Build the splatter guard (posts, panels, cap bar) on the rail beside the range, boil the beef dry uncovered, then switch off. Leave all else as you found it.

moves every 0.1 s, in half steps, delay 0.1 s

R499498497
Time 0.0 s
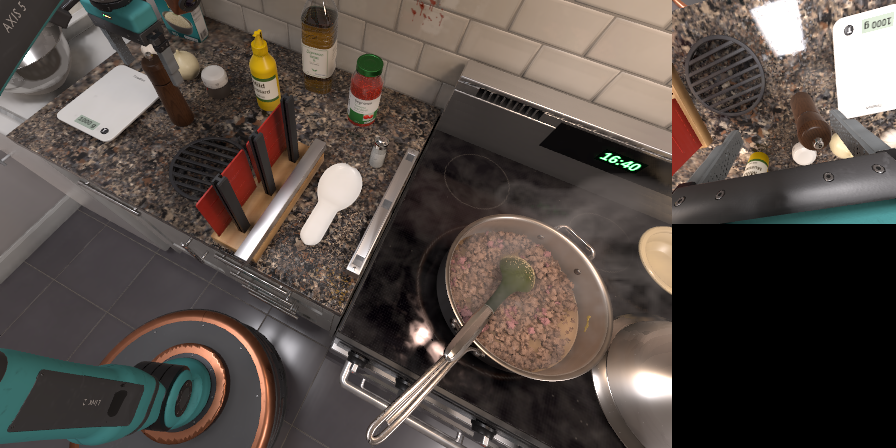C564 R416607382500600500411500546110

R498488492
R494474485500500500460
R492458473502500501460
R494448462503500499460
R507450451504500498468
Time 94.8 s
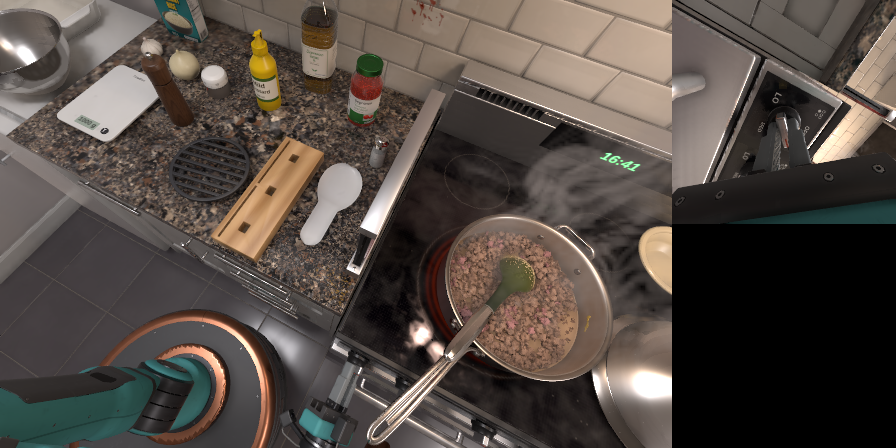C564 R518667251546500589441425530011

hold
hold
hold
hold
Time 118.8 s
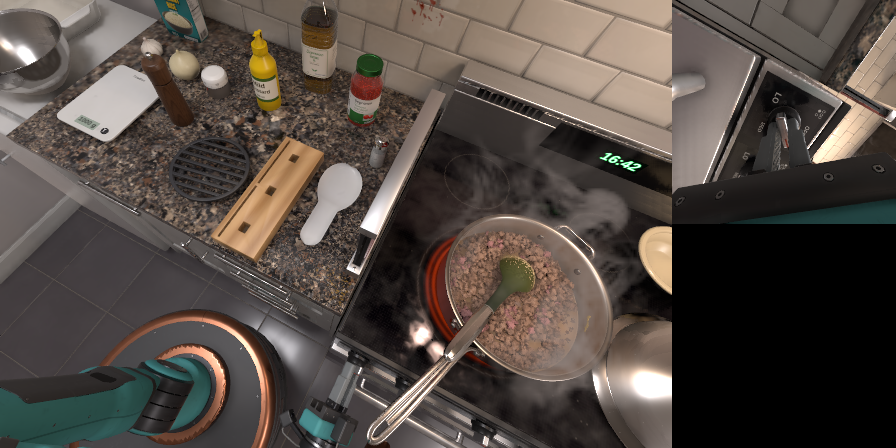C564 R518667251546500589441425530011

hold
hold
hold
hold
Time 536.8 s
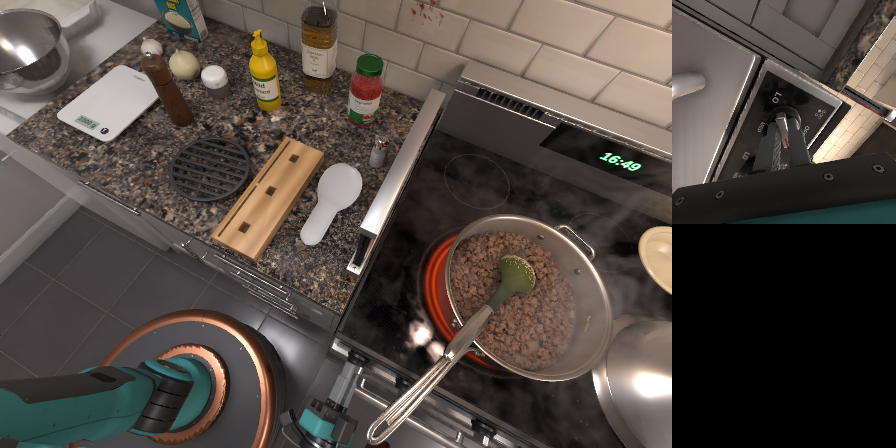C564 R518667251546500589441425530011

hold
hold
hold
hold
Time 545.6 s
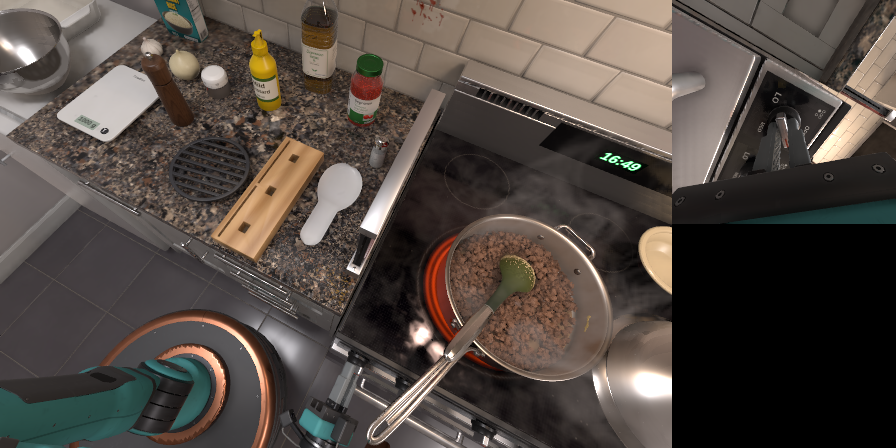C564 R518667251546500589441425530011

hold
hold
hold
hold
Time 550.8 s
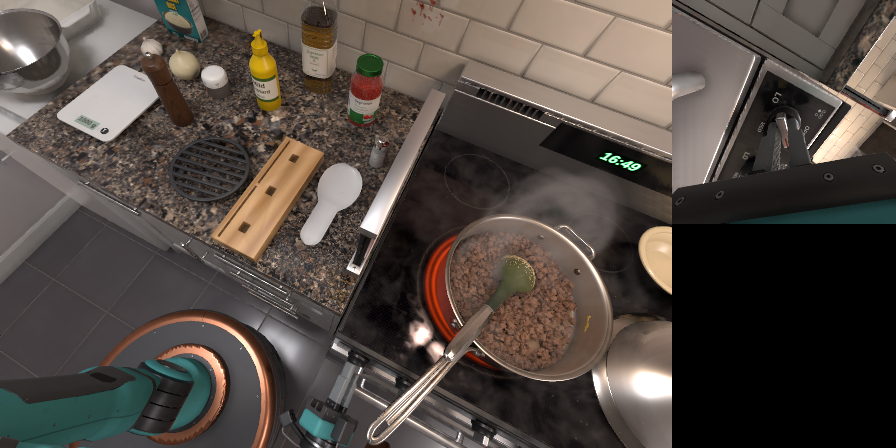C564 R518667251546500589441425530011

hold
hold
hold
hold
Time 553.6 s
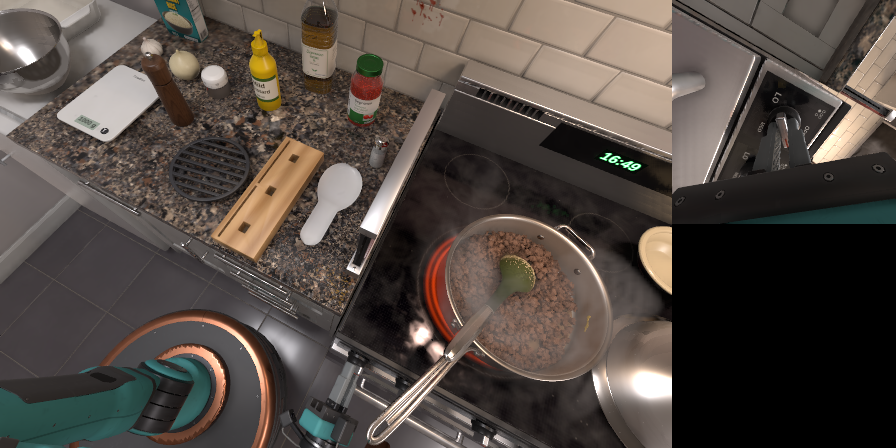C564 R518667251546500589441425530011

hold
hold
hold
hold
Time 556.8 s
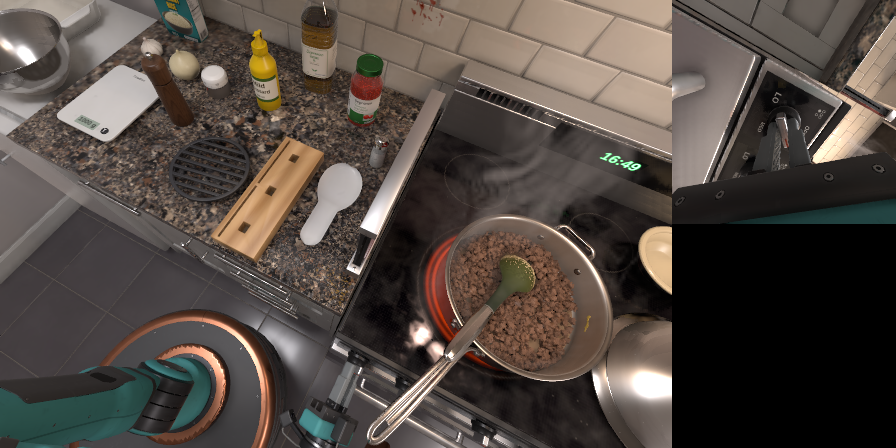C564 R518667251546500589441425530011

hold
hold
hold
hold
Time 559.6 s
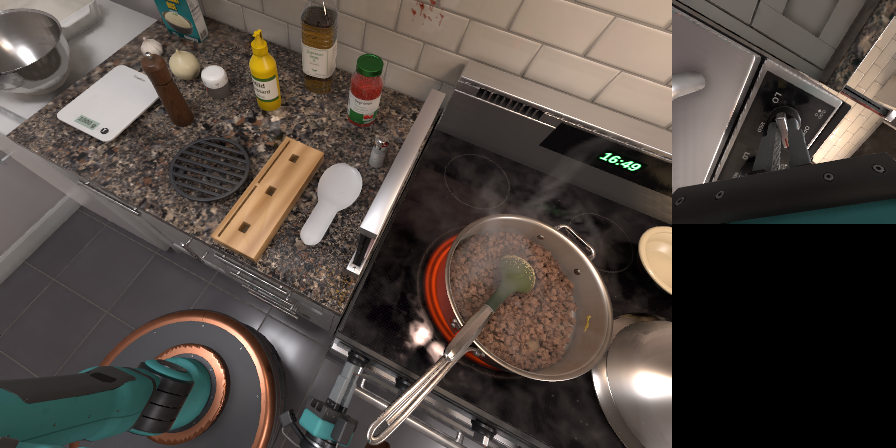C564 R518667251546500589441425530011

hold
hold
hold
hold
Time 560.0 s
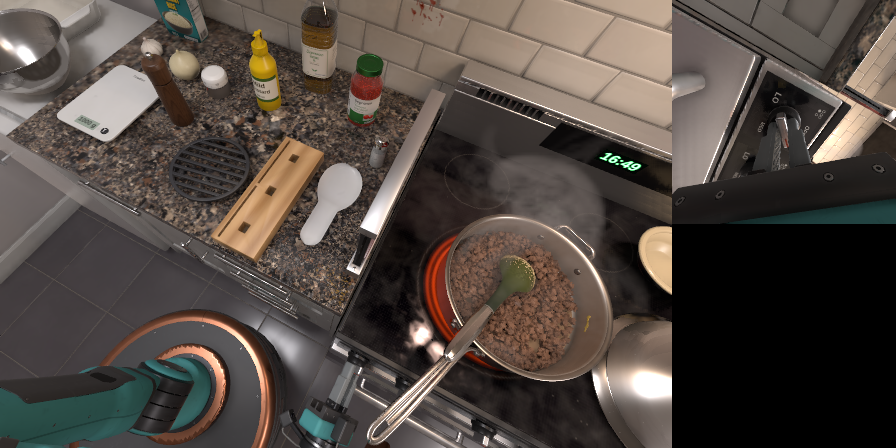C564 R518667251546500589441425530011

hold
hold
hold
hold
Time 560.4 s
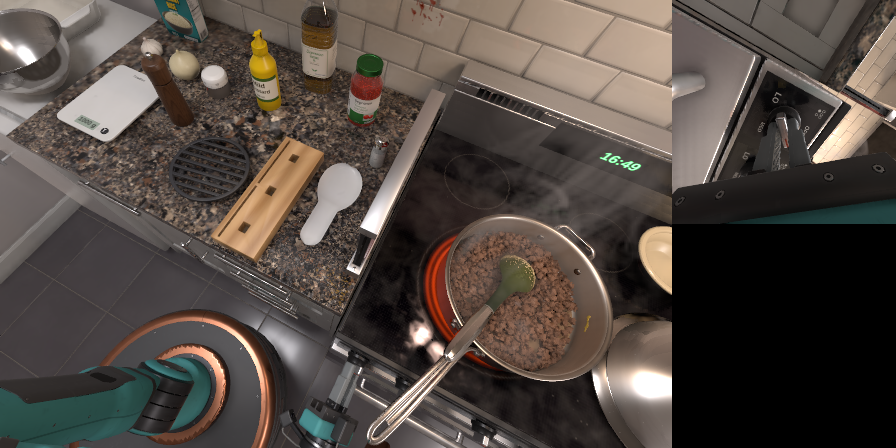C564 R518667251546500589441425530011

hold
hold
hold
hold
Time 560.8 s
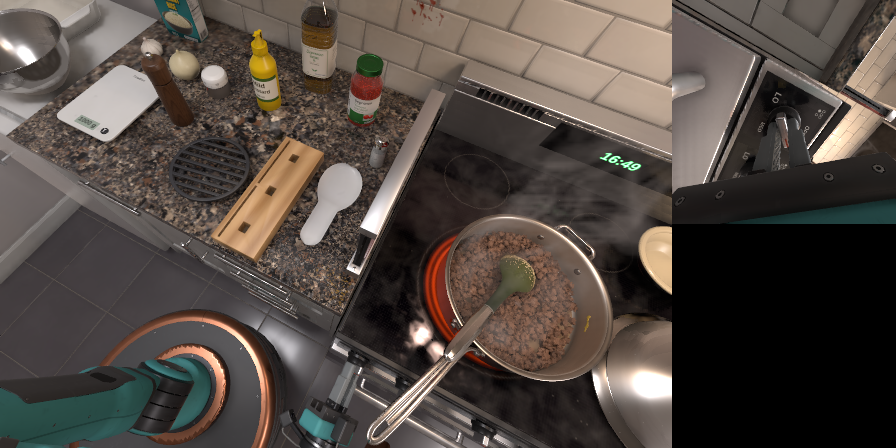C564 R518667251546500589441425530011

hold
hold
hold
hold
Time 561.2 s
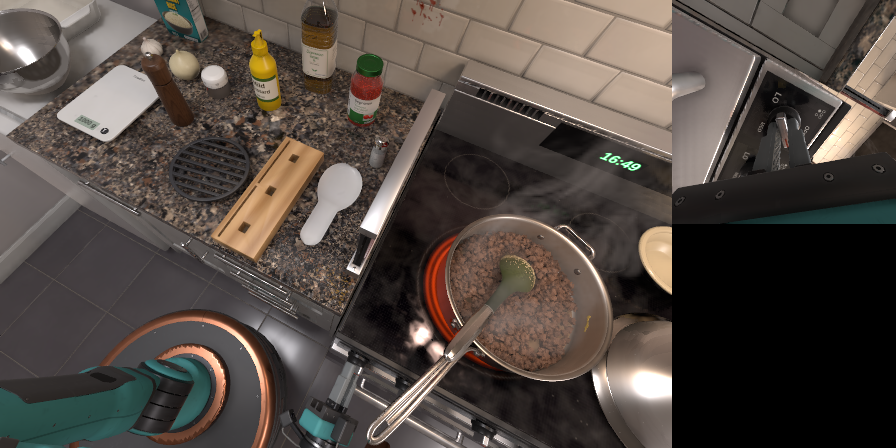C564 R518667251546500589441425530011

hold
hold
hold
hold
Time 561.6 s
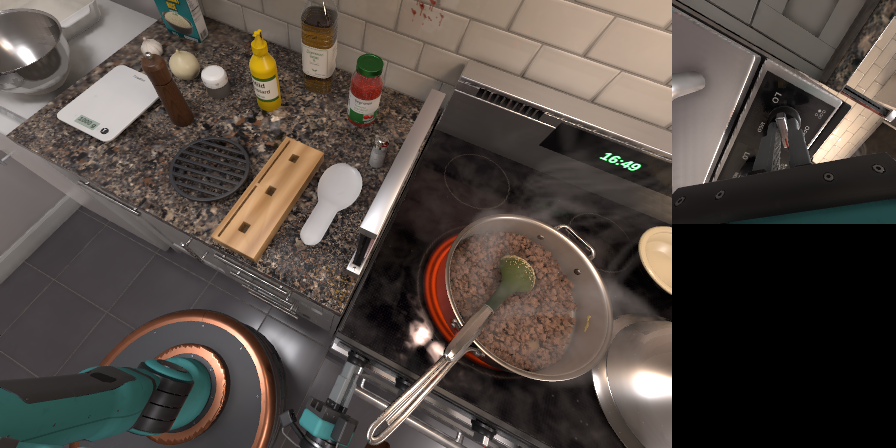C564 R518667251546500589441425530011

hold
hold
hold
hold
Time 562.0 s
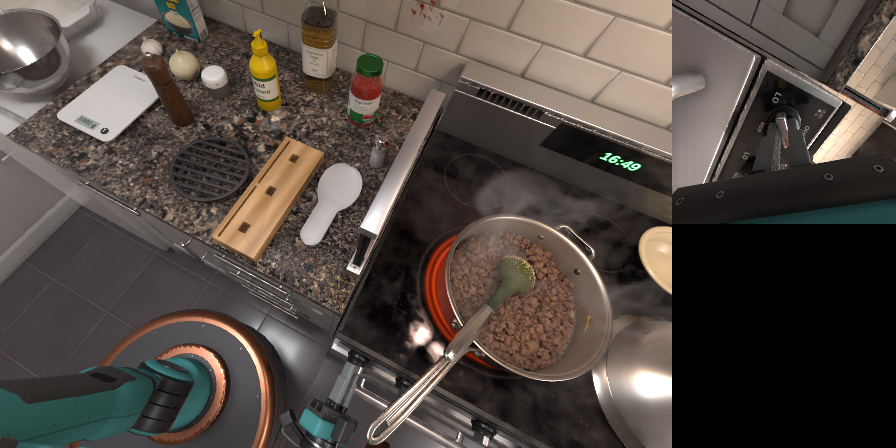C564 R518667251546500589441425530011

hold
hold
hold
hold
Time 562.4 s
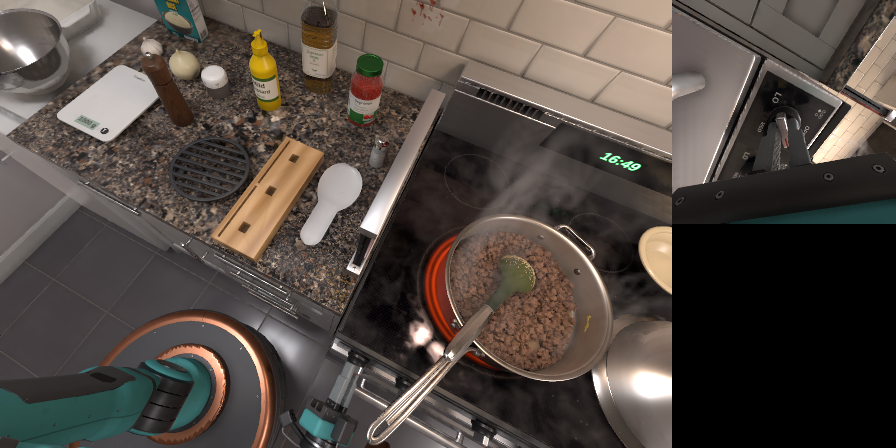C564 R518667251546500589441425530011

hold
hold
hold
hold
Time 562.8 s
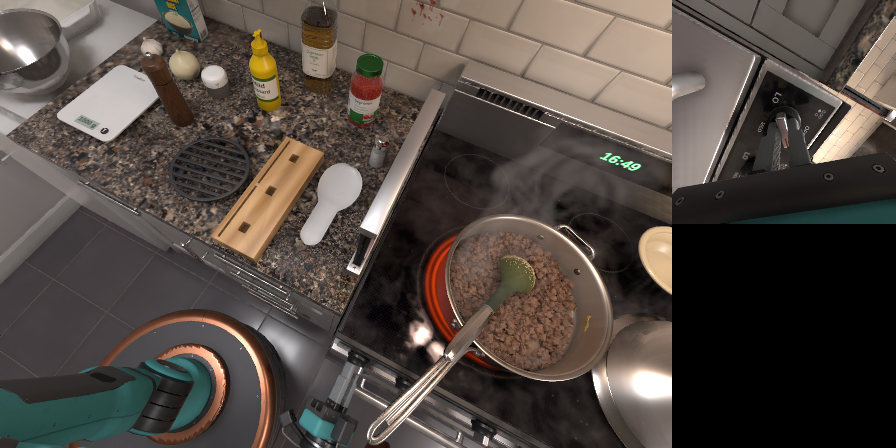C564 R518667251546500589441425530011

hold
hold
hold
hold
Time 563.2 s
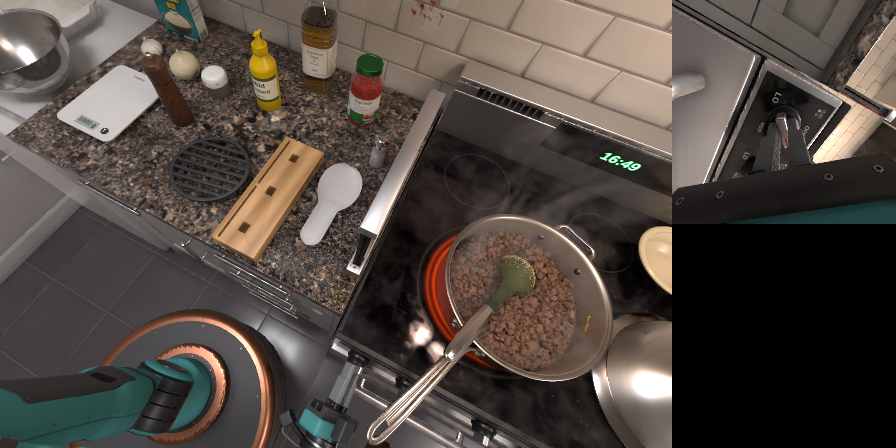C564 R518667251546500589441425530011

hold
hold
hold
hold
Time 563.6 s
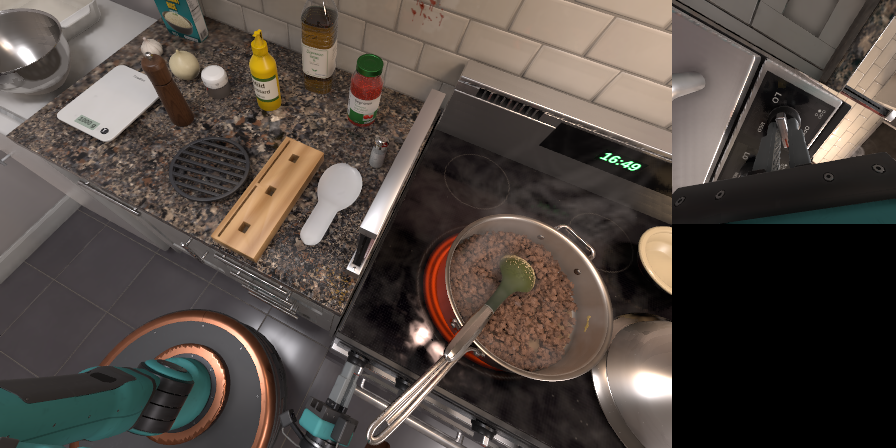C564 R518667251546500589441425530011

hold
hold
hold
hold
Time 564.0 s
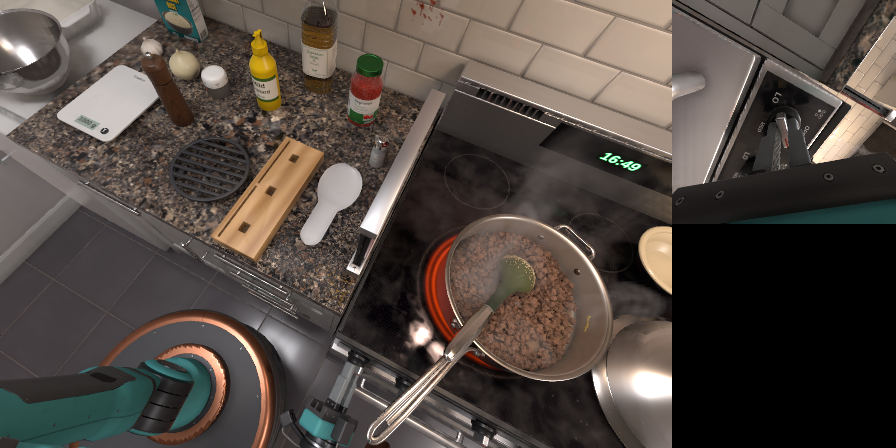C564 R518667251546500589441425530011

hold
hold
hold
hold
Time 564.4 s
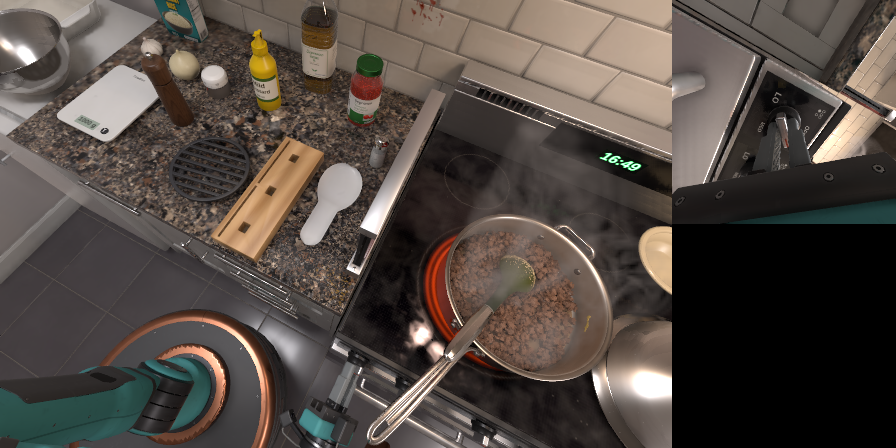C564 R518667251546500589441425530011

hold
hold
hold
hold
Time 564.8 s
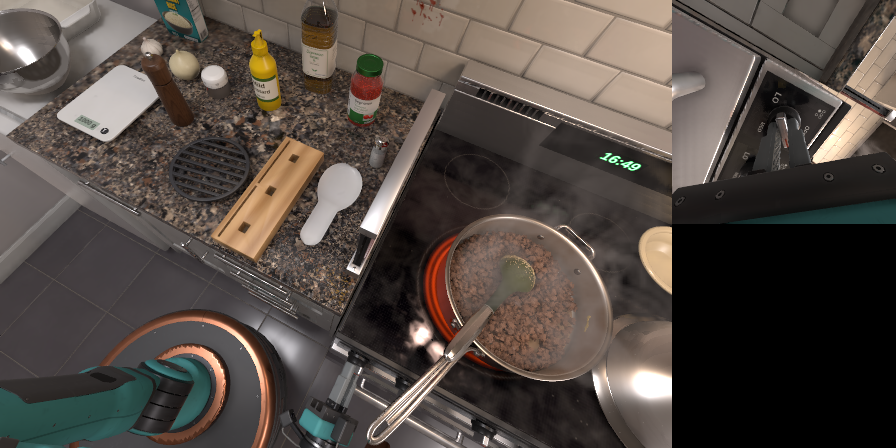C564 R518667251546500589441425530011

hold
hold
hold
hold
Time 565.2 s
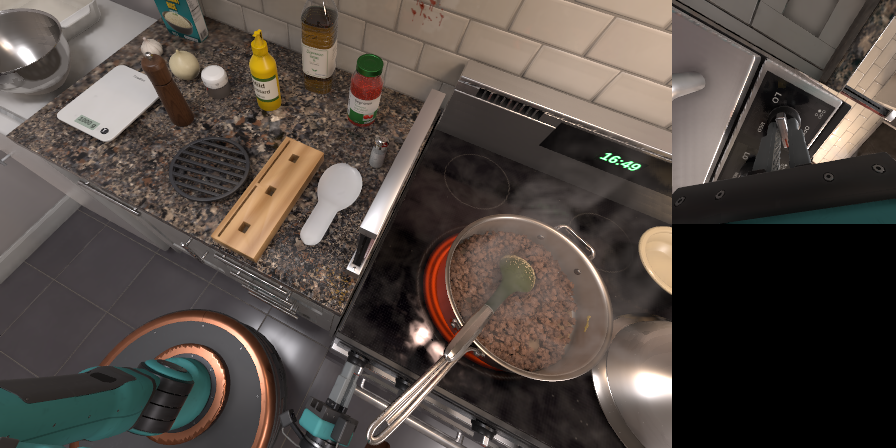C564 R518667251546500589441425530011

hold
hold
hold
hold
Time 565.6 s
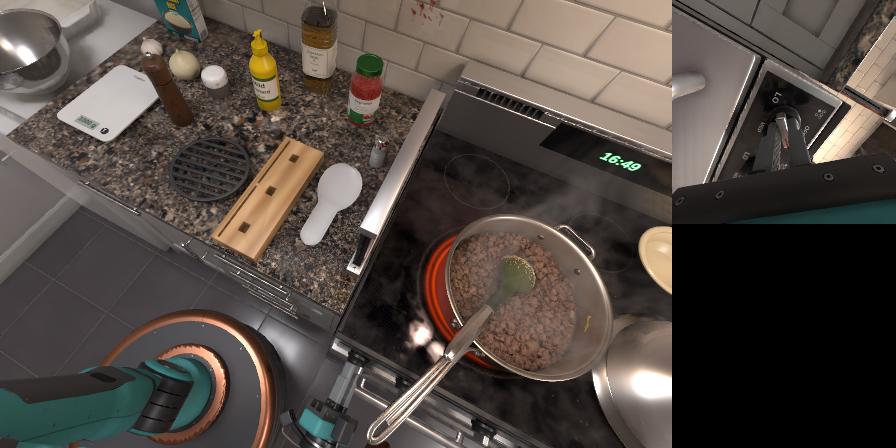C564 R518667251546500589441425530011

hold
hold
hold
hold
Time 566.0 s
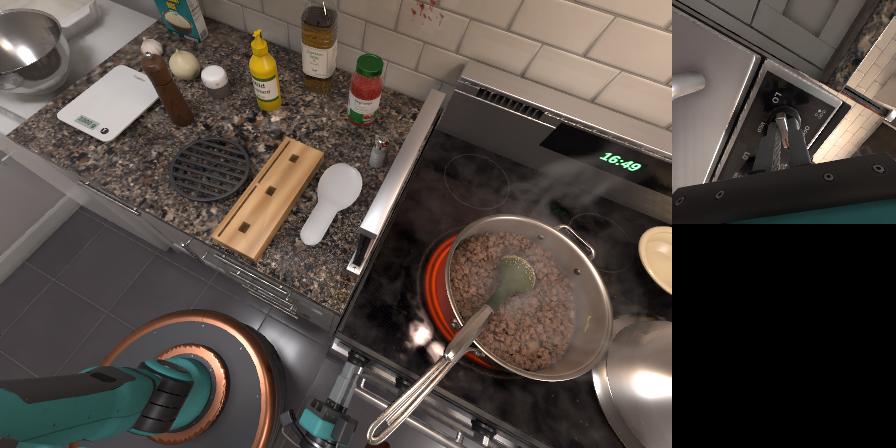C564 R518667251546500589441425530011

hold
hold
hold
hold
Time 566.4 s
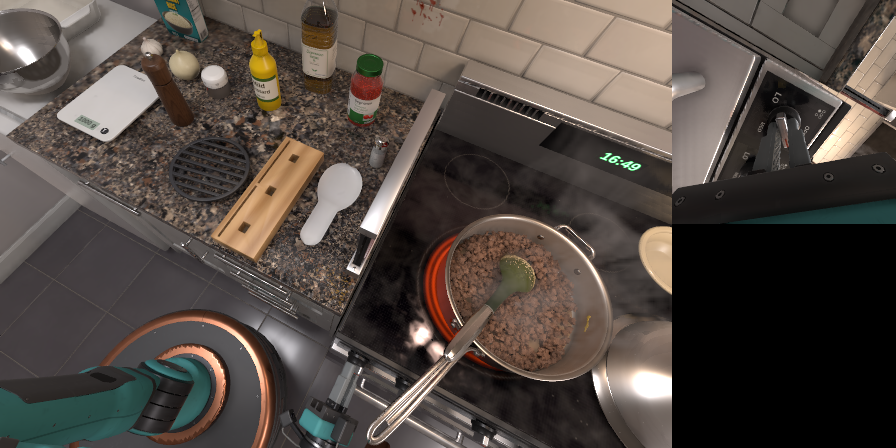C564 R518667251546500589441425530011

hold
hold
hold
hold
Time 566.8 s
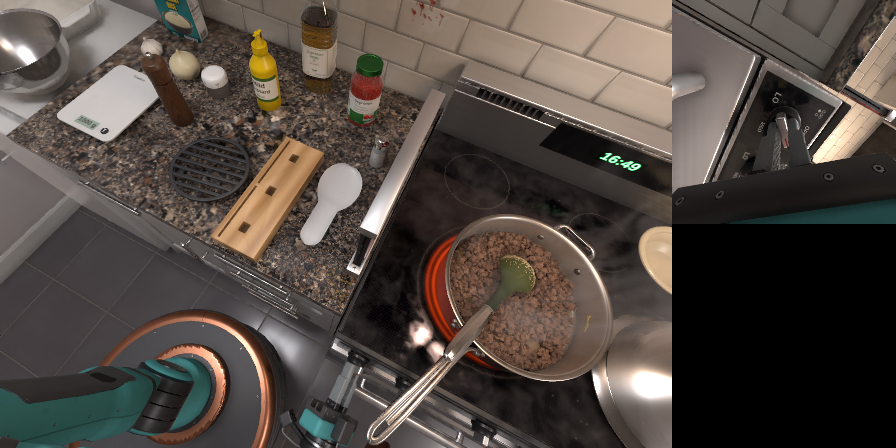C564 R518667251546500589441425530011

hold
hold
hold
hold
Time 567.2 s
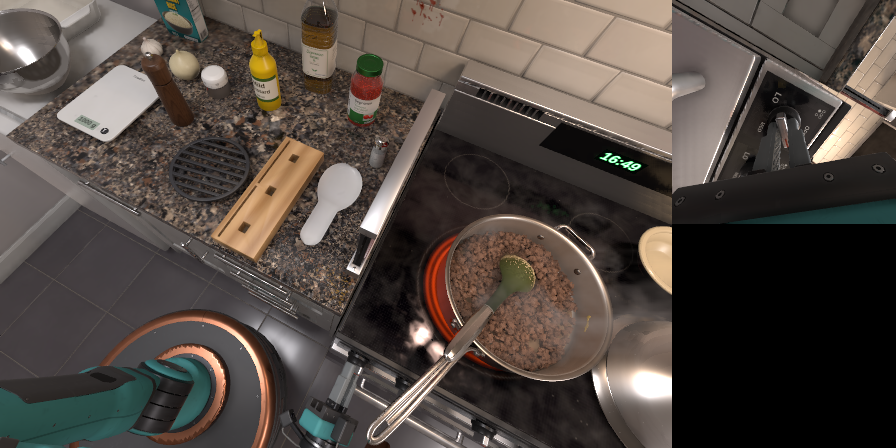C564 R518667251546500589441425530011

hold
hold
hold
hold
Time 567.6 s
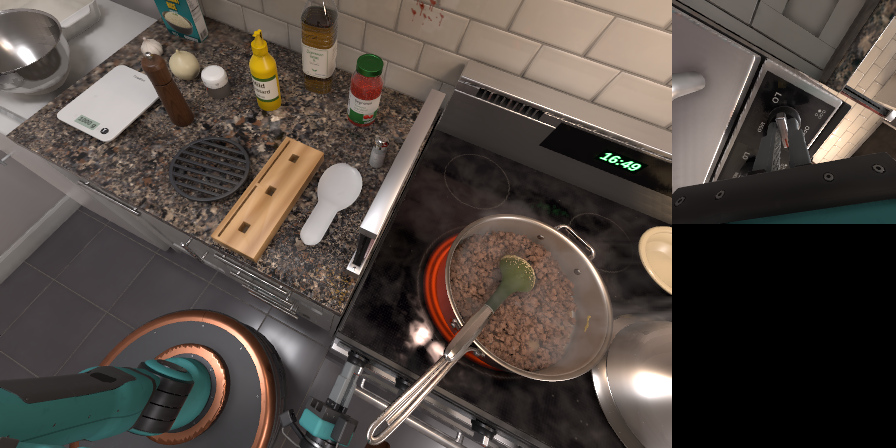C564 R518667251546500589441425530011

hold
hold
hold
hold
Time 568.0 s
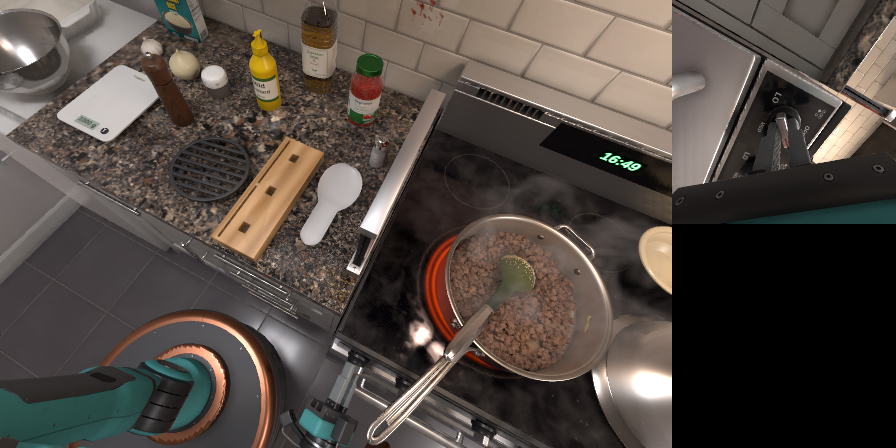C564 R518667251546500589441425530011

hold
hold
hold
hold
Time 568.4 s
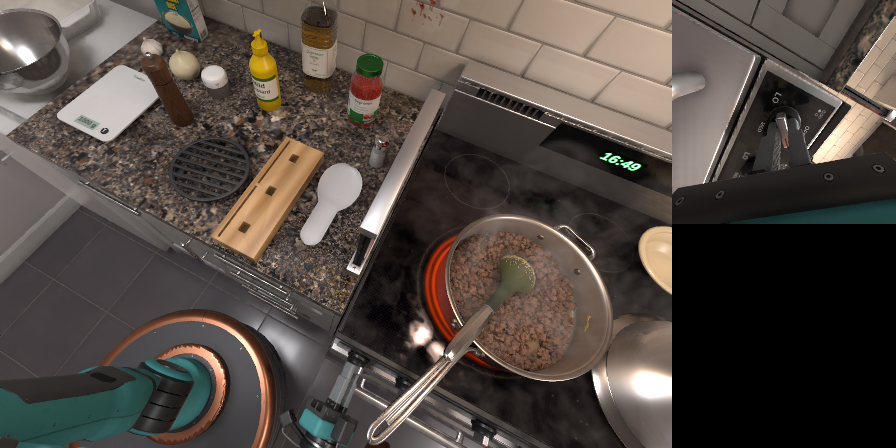C564 R518667251546500589441425530011

hold
hold
hold
hold
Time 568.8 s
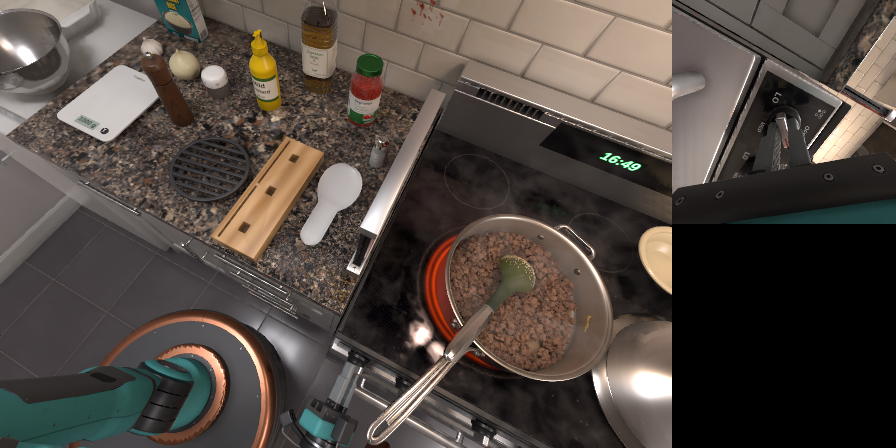C564 R518667251546500589441425530011

hold
hold
hold
hold
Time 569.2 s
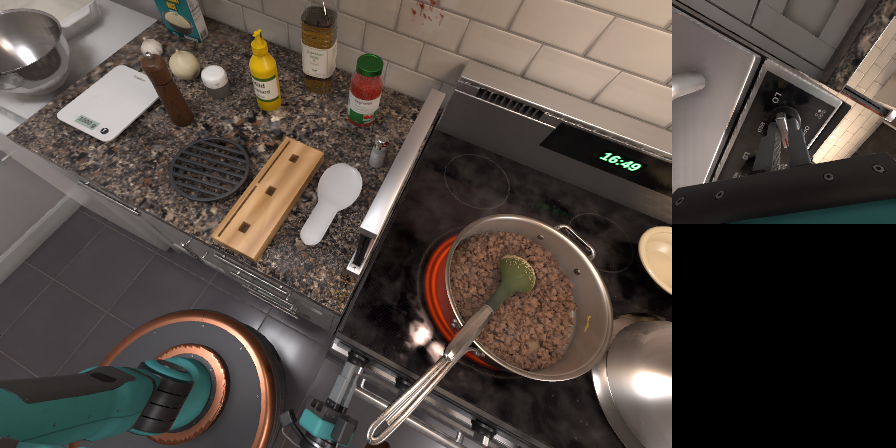C564 R518667251546500589441425530011

hold
hold
hold
hold
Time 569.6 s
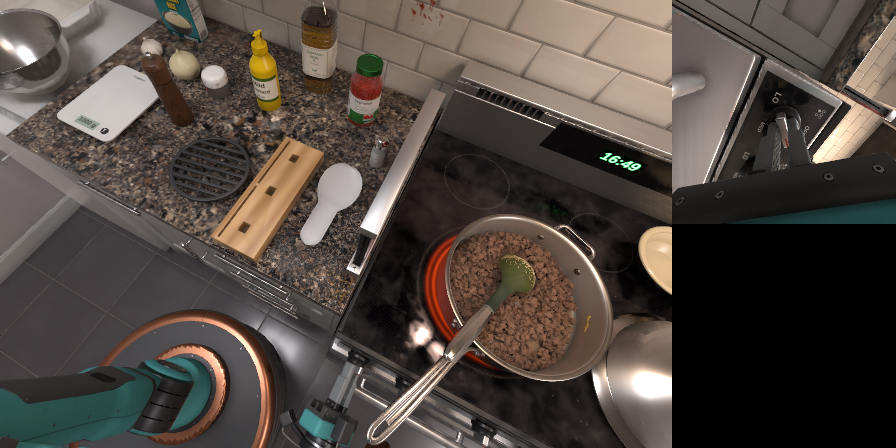C564 R518667251546500589441425530011

hold
hold
hold
hold
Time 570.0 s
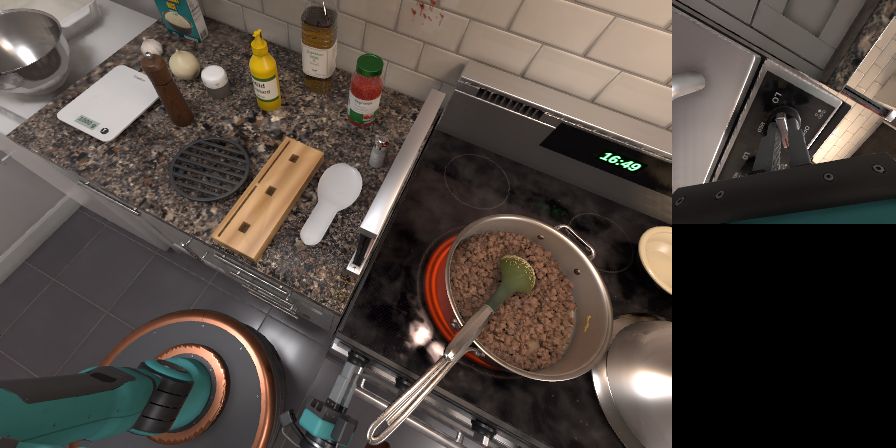C564 R518667251546500589441425530011

hold
hold
hold
hold
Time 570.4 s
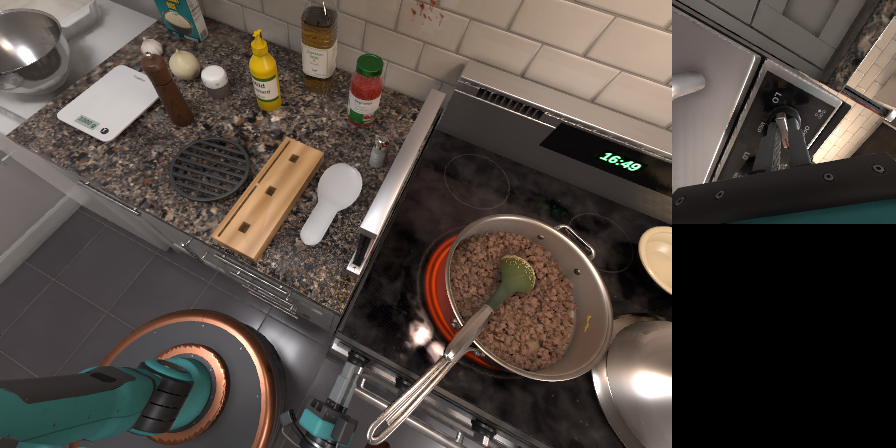C564 R518667251546500589441425530011

hold
hold
hold
hold
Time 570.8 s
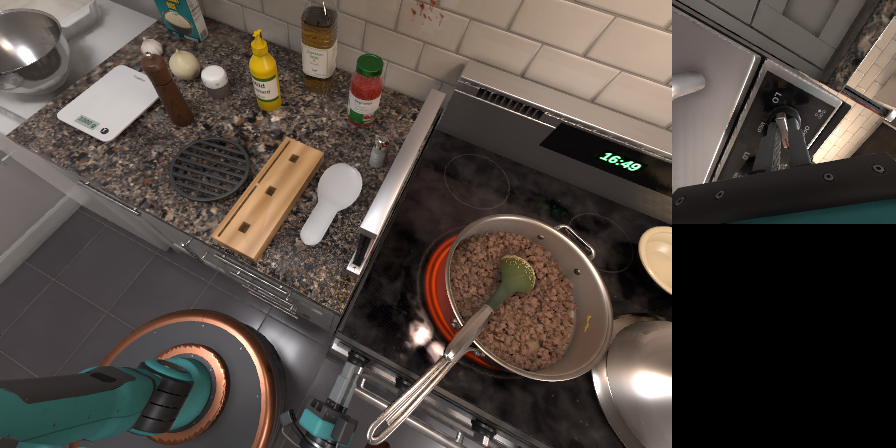C564 R518667251546500589441425530011

hold
hold
hold
hold
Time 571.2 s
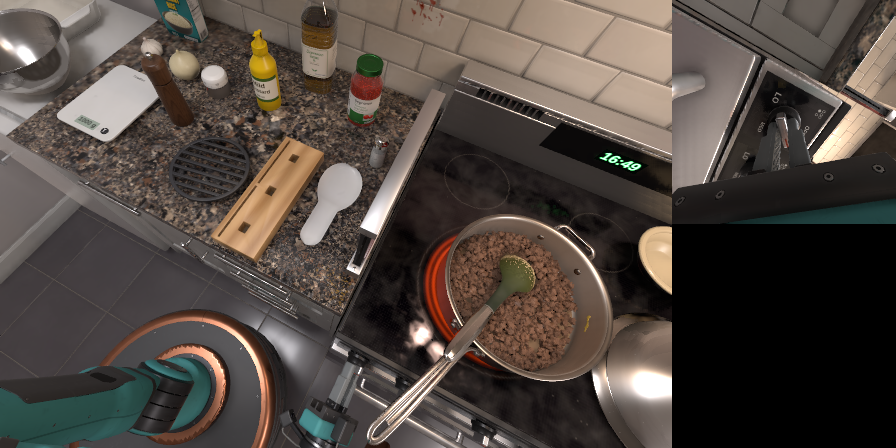C564 R518667251546500589441425530011

hold
hold
hold
hold
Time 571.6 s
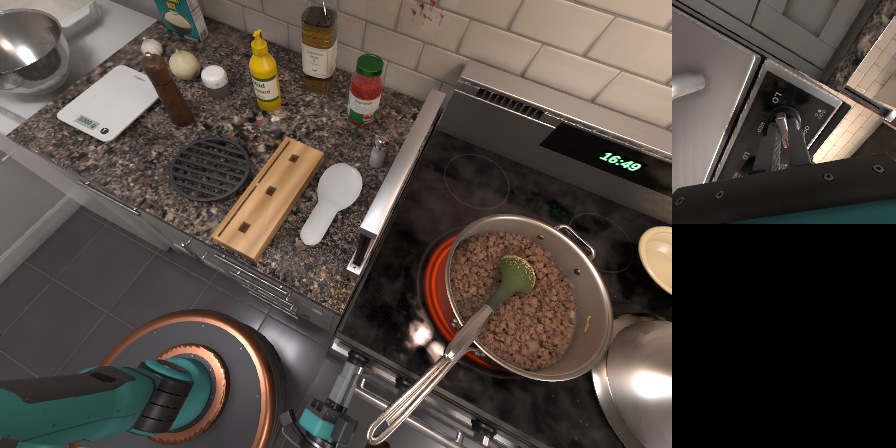C564 R518667251546500589441425530011

hold
hold
hold
hold
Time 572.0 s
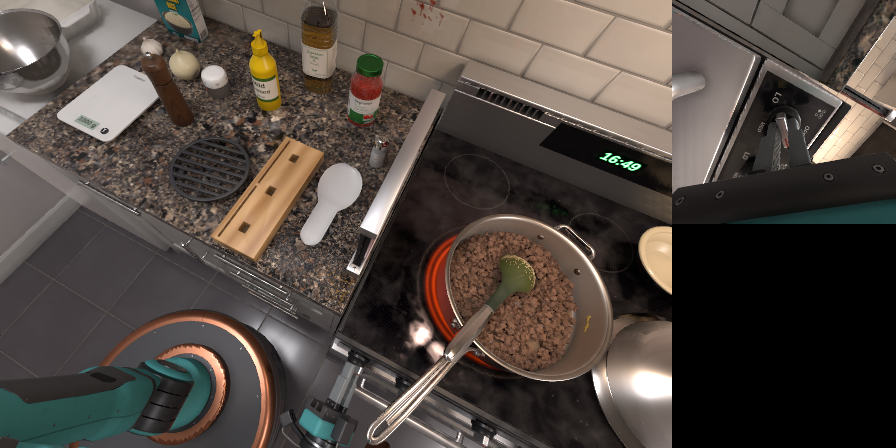C564 R518667251546500589441425530011

hold
hold
hold
hold
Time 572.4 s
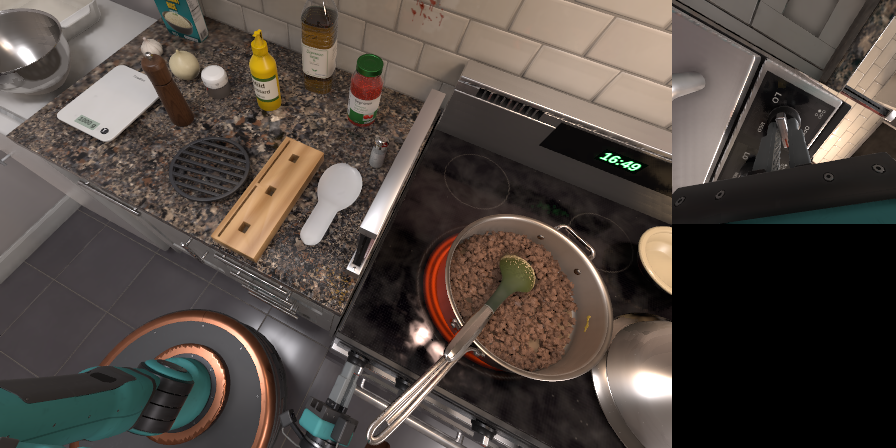C564 R518667251546500589441425530011

hold
hold
hold
hold
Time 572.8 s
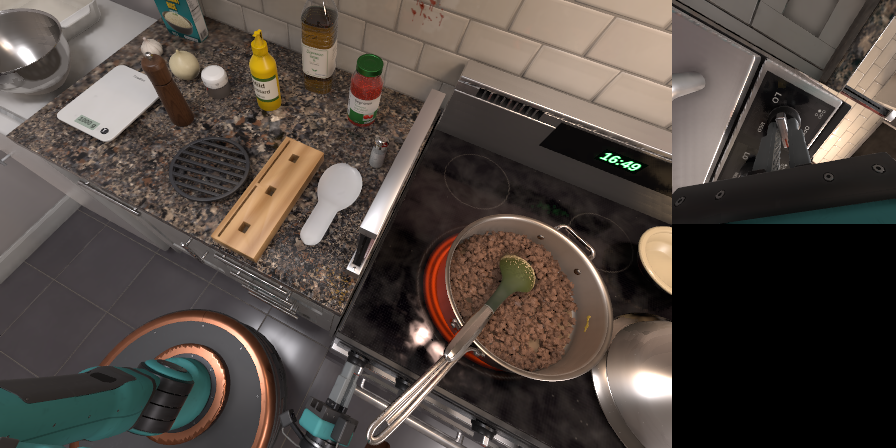C564 R518667251546500589441425530011

hold
hold
hold
hold
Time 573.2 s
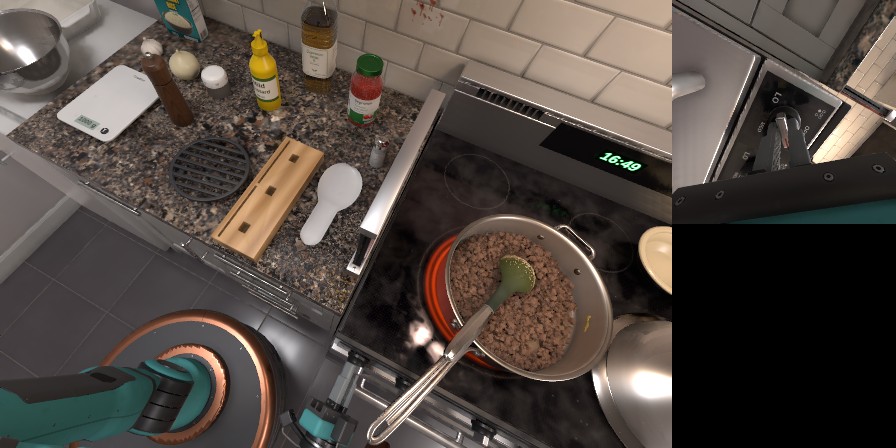C564 R518667251546500589441425530011

hold
hold
hold
hold
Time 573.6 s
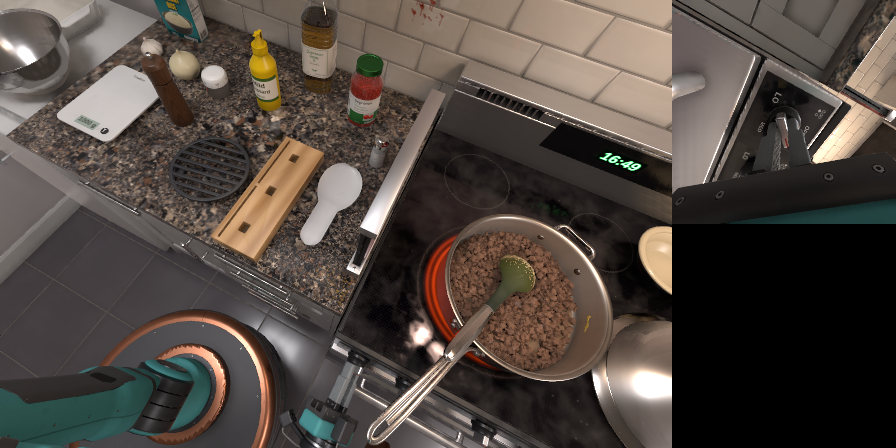C564 R518667251546500589441425530011

hold
hold
hold
hold
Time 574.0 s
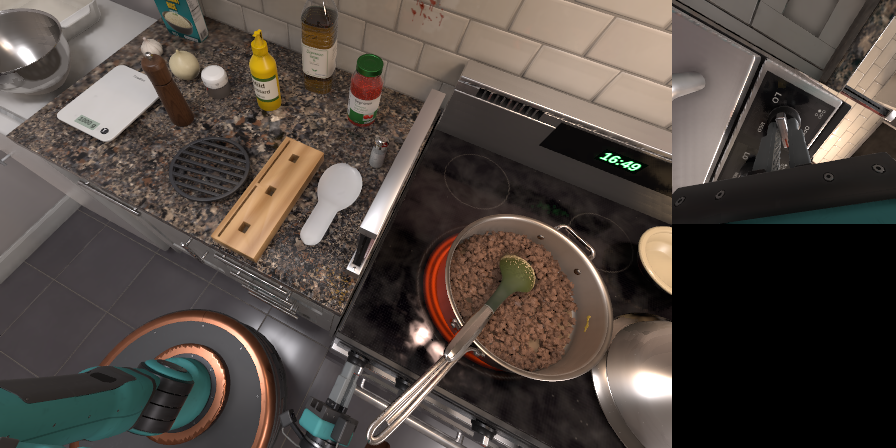C564 R518667251546500589441425530011

hold
hold
hold
hold
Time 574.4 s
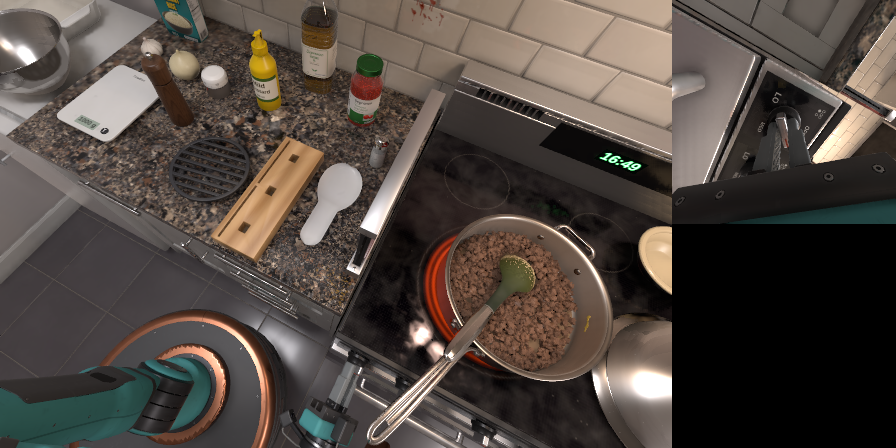C564 R518667251546500589441425530011

hold
hold
hold
hold
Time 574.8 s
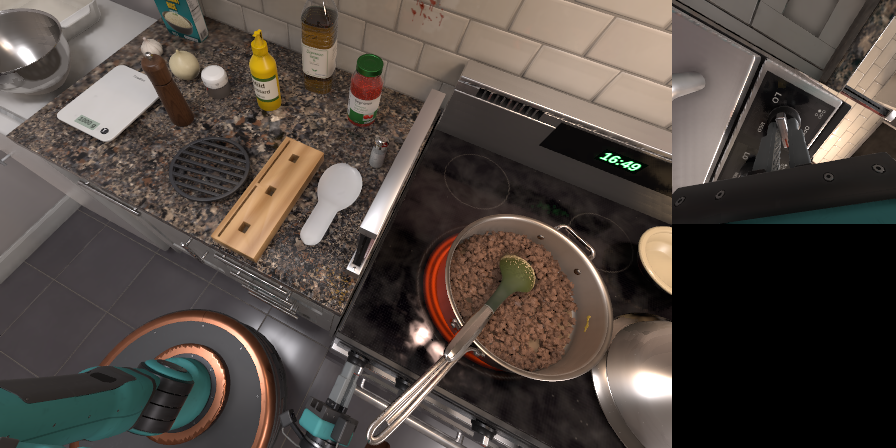C564 R518667251546500589441425530011

hold
hold
hold
hold
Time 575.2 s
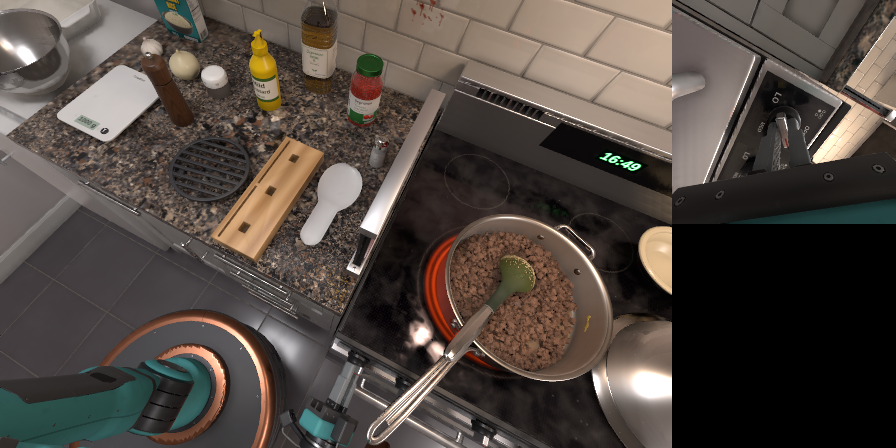C564 R518667251546500589441425530011

hold
hold
hold
hold
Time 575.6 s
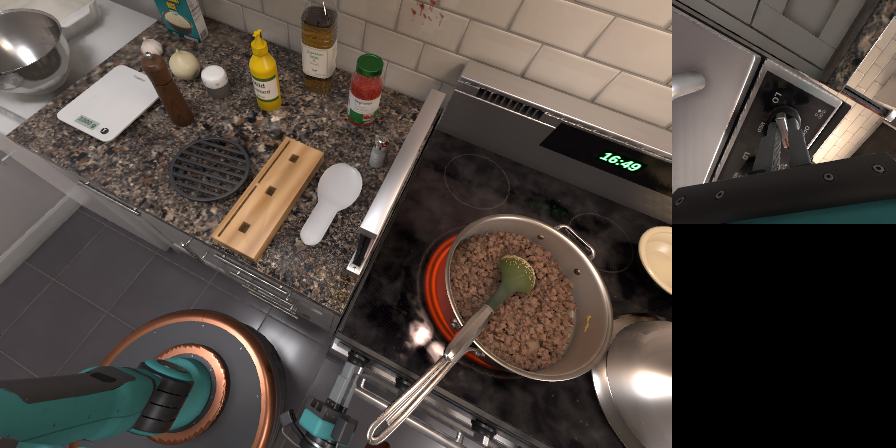C564 R518667251546500589441425530011

hold
hold
hold
hold
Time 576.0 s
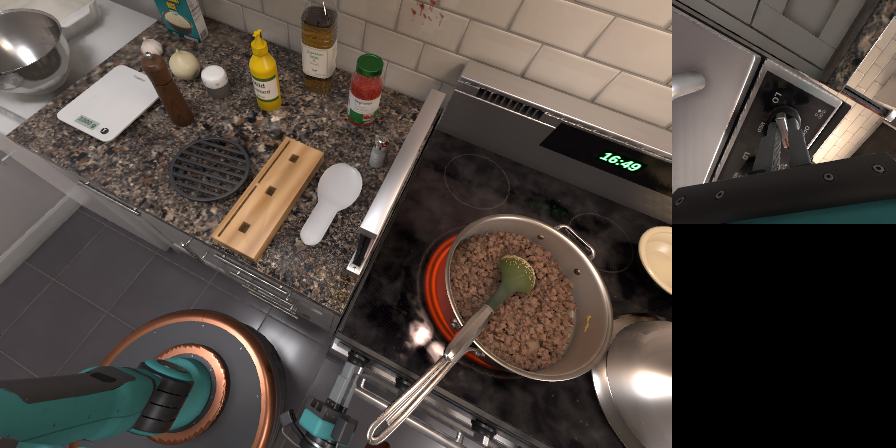C564 R518667251546500589441425530011

hold
hold
hold
hold
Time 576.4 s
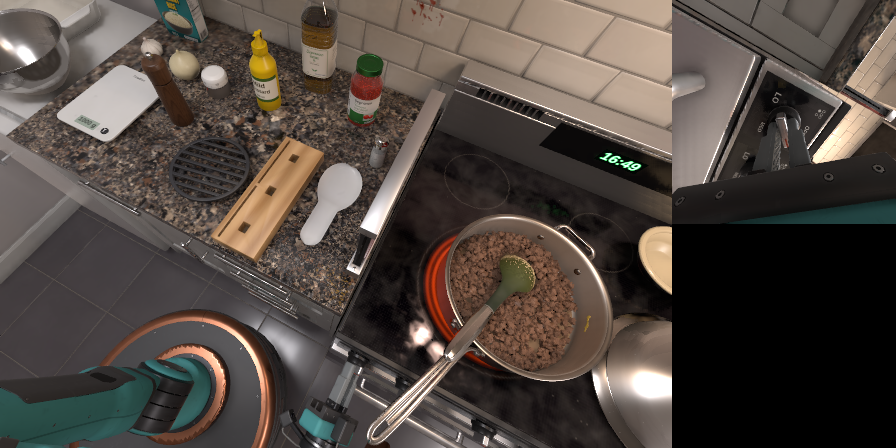C564 R518667251546500589441425530011

hold
hold
hold
hold
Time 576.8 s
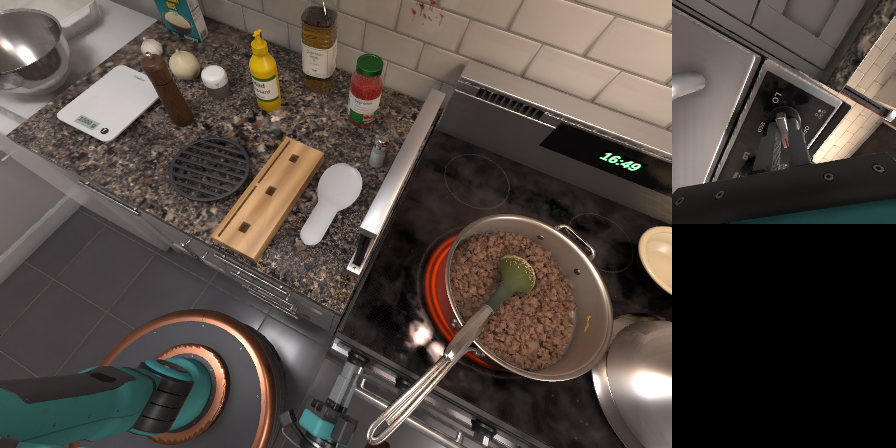C564 R518667251546500589441425530011

hold
hold
hold
hold
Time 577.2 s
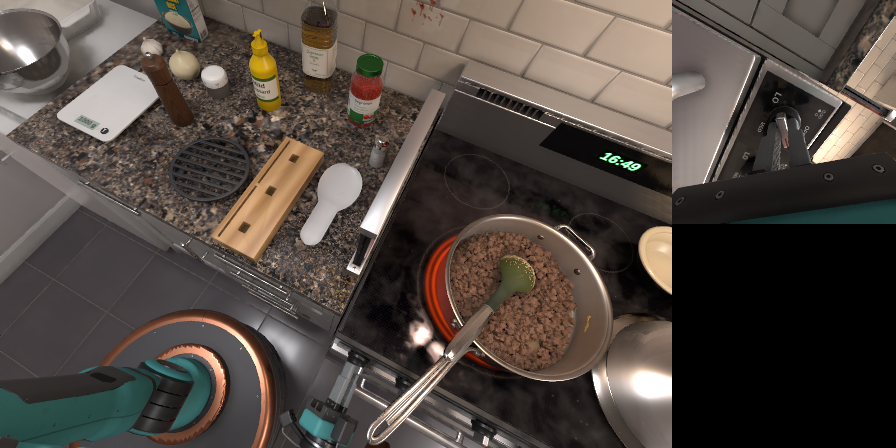C564 R518667251546500589441425530011

hold
hold
hold
hold
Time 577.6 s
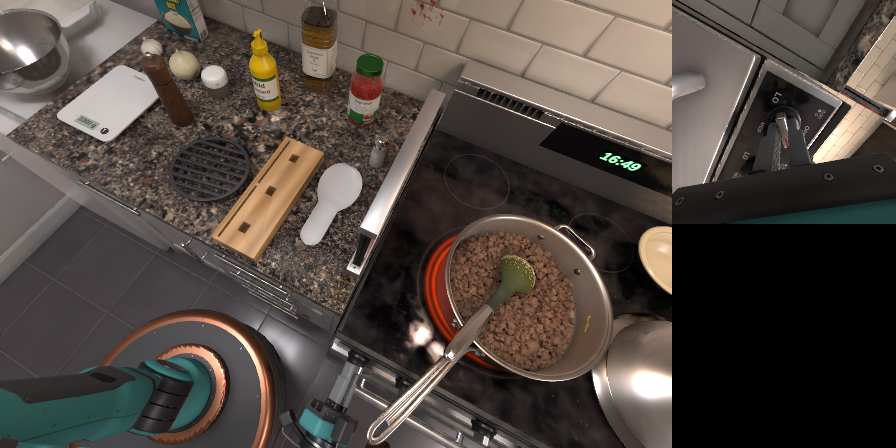C564 R518667251546500589441425530011

hold
hold
hold
hold
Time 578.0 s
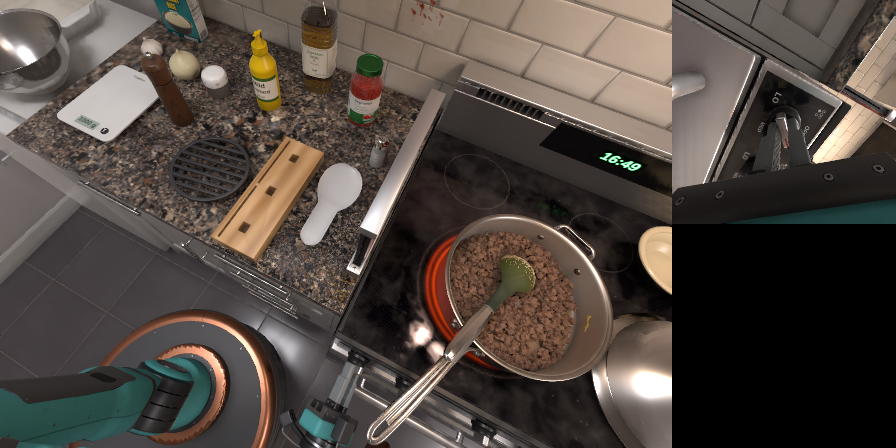C564 R518667251546500589441425530011

hold
hold
hold
hold
